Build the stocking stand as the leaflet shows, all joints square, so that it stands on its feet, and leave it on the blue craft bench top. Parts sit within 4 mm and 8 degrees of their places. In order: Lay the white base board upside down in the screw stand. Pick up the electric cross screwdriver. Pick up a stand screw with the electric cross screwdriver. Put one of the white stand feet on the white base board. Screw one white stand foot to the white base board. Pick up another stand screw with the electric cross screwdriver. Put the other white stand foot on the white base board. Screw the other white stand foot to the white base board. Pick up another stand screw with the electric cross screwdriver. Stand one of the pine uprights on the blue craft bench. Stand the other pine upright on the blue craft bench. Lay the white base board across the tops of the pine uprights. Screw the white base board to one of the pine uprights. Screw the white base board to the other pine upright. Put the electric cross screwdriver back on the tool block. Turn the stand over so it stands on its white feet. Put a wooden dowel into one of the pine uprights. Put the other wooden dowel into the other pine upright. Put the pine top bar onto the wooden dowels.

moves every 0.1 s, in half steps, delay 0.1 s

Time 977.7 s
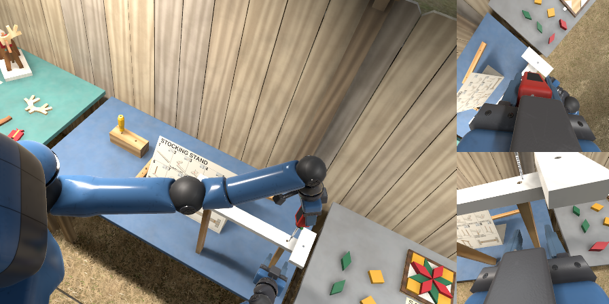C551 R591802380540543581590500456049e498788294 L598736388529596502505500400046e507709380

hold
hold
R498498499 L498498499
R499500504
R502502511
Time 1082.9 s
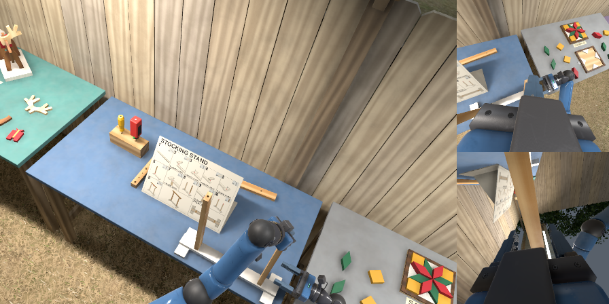C551 R601839385411500546454499411066e595863309 L595772390560570539555500416000e524798346

L506534506
L509542507
L510544509
L512548511
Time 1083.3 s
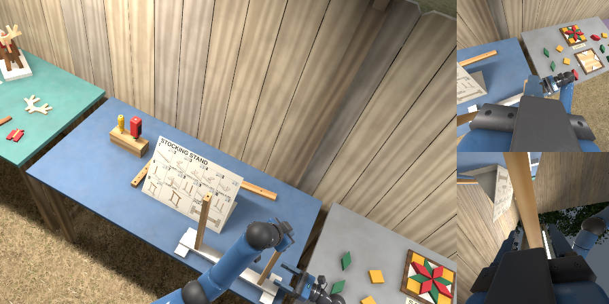C551 R601839384411500546454500411066e595863309 L595772390562568540555500416000e523801346

L512550511
L512552511
hold
hold
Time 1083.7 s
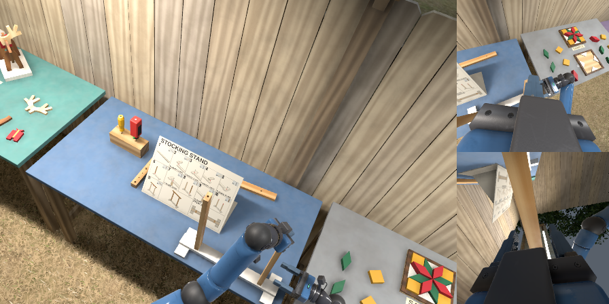C551 R601839384411500546454500411066e595863309 L595772390562567541555500416000e523801346

R509488507505500496500 L506528506
R513468508511502490500 L501506502
R518436502519504483500 L500502500
R520406495528506476500 L499500498
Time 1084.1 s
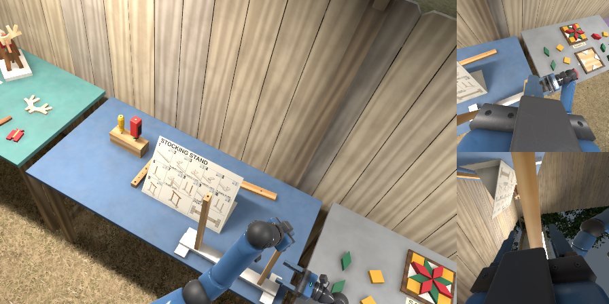C551 R604832385412502547453511412066e598861310 L595772391560570539555500416000e524799346

R518390485530508471500 L497492499
R520386478528510471500 L500482500
R518386473526512472500 L502468506
R515390469524512473500 L501456516503500501500
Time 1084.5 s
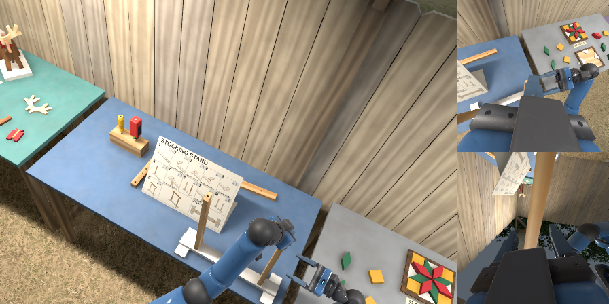C551 R608807381417511555453540421066e607852312 L595768391559571539555500416000e524794346

R513390464522514473500 L499458545507500502500
R508390461521514474500 L494464574511500501500
R504390463522514473500 L487472598513502502500
R500390464525514474500 L481476610515502501500
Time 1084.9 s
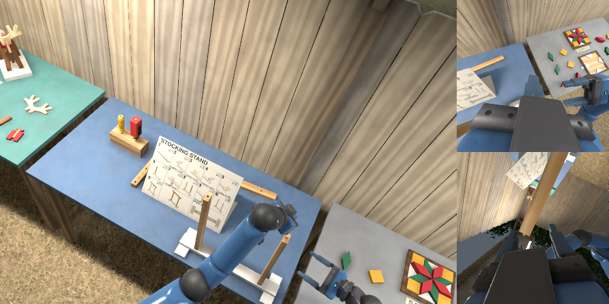C551 R610782372427517566456562435066e617840312 L594760406558569543554507416000e519782351

R495392468525514474500 L475480612516502499500
R492398471524512477500 L468482610518504496500
R493424479519508483500 L462486610518504492500
R496452489513506489500 L455490609518504490500
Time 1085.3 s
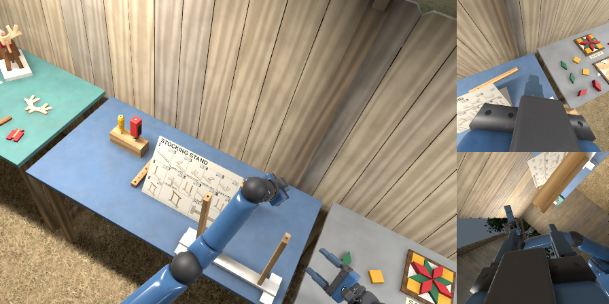C551 R609761366437517575463579451066e625827311 L588757430561562550552516416000e510775360

R499478496 L450498606518502490500
R500494500502500499500 L444502602519502487500
L440512595518502485500
L433520587518500483500
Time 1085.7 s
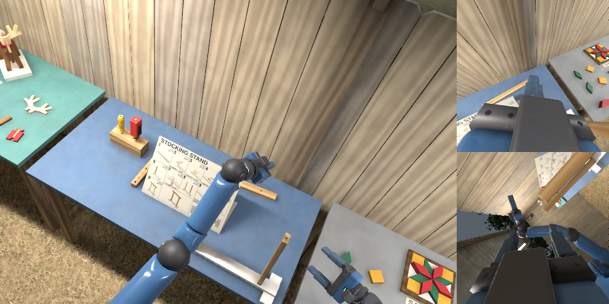C551 R609758366438516577464581454066e626826310 L576757452567549556552522418000e500781371

L427530578516496486500
L425540570514494487500
L423554558513494487500
L423564548509494490500
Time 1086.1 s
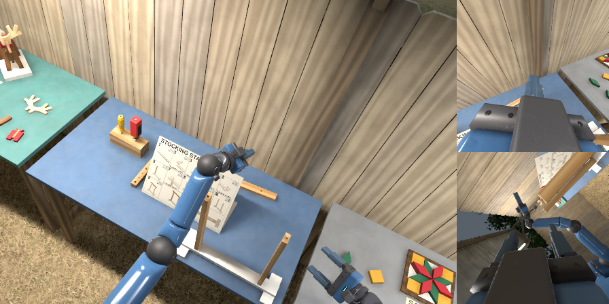C551 R609758366438516577464581454066e626826310 L559766468569535563558525422000e489798378

L428570537506492494500
L436568528504492494500
L453552516503494497500
L473532507501496497500
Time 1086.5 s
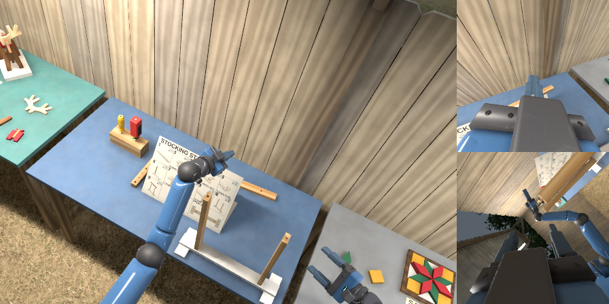C551 R609758366438516577464581454066e626826310 L545780475567530568563526426000e481815379

L488516502
hold
hold
hold
B500501500
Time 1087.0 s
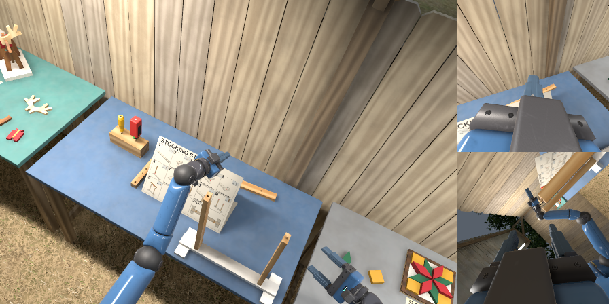C551 R609758366438516577464581454066e626826310 L544783475567529568563525427000e481817379

B502505500
B504513500
B507523500
R491498505 B510532500
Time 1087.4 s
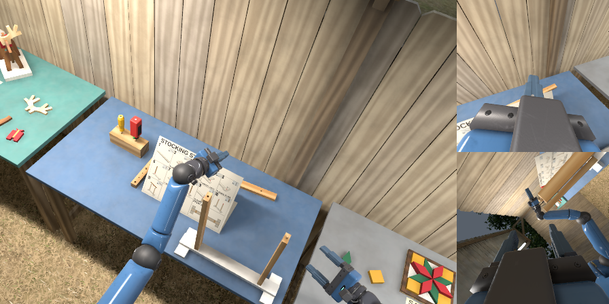C551 R605759368438516577464581454066e621826313 L540782477567529568563526427000e476817382

B513540500
B515547499
B517552499
B519556499
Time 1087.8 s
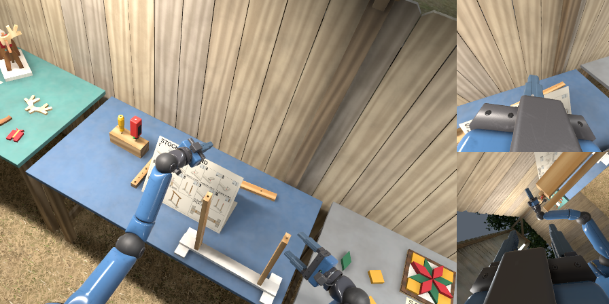C551 R586758380438516577464581454066e603826324 L522783489567529568563525427000e458817393

B520560500
B520563500
B520564500
B520564499
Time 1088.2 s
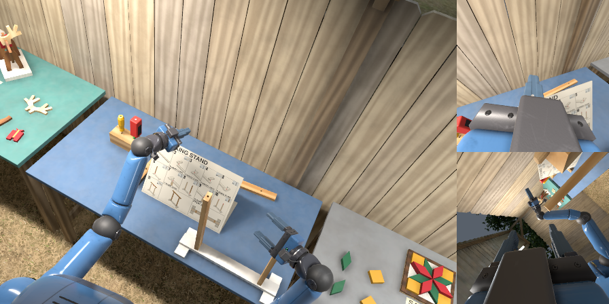C551 R562759395438516577464581454066e579826340 L497783505567529568563525427000e434817409

B520562499
B519558499
B517553500
B515547500
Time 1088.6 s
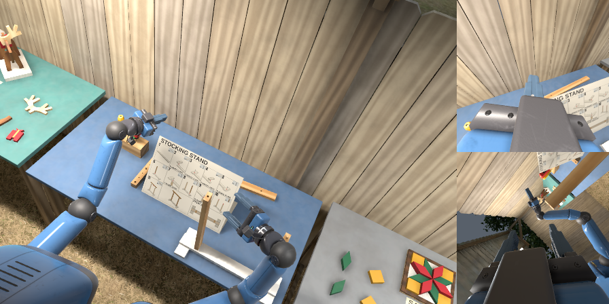C551 R538758410438516577464581454066e556826355 L474783520567529568563525427000e411817424

B513541500
B511534500
B508526500
B505517500
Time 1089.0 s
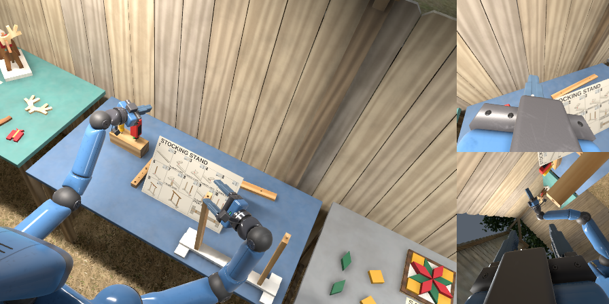C551 R524758419438516577464581454066e542826363 L460783529567529568563525427000e397817433

hold
hold
hold
hold
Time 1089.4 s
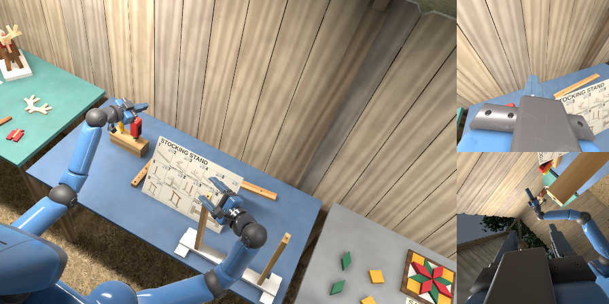C551 R524759419438516577464581454066e541826364 L460782529567529568563526427000e396817433

hold
hold
L503514503499502503530 B500500500
L513534502498504505500
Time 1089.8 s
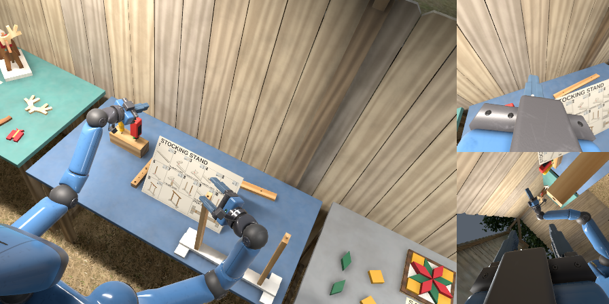C551 R523758420438516577464581454066e541826364 L459784530567530567562526426000e396817433

L522564501494504508500
L520592503489502510500
L508612506486496509500
L495616504485488505500
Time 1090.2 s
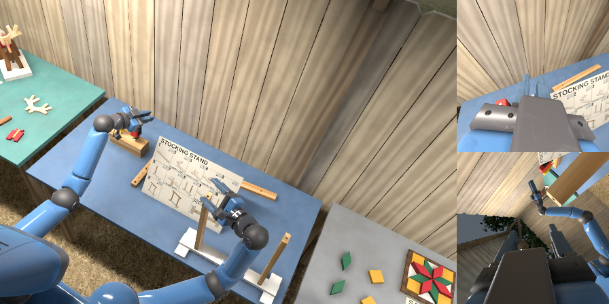C551 R524759419438516577464581454066e541826364 L464803530566539564560524424030e397823431

L485618499484484503500
L481616494482484504500
L481618490480490505500
L484618484479496505500
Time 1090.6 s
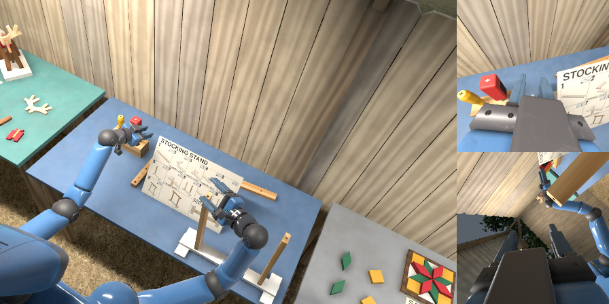C551 R524758419438516577464581454066e541826364 L460829529557550565567516428030e396835426

L487618481475502509500
L491618475474508511500
L496614470474516509500
L499606466475522507500
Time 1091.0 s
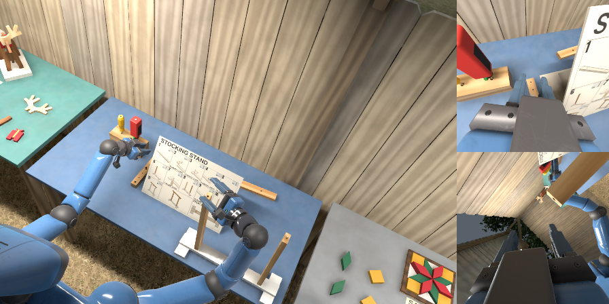C551 R524758419438516577464581454066e541826364 L458855524557565550562506422030e393840424

L500582475480518505500
L501560485491510503500
L502536493496504501500
L501522497
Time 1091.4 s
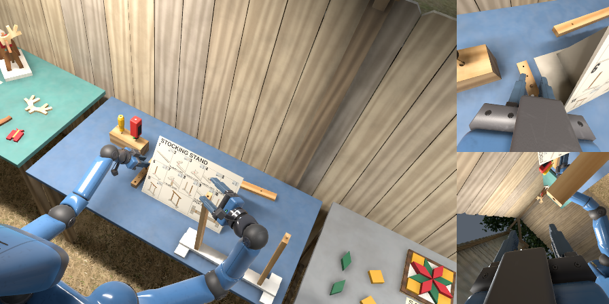C551 R524759419438516577464581454066e541826364 L458870520559571539555500416030e392840425

hold
hold
hold
hold
L499506498
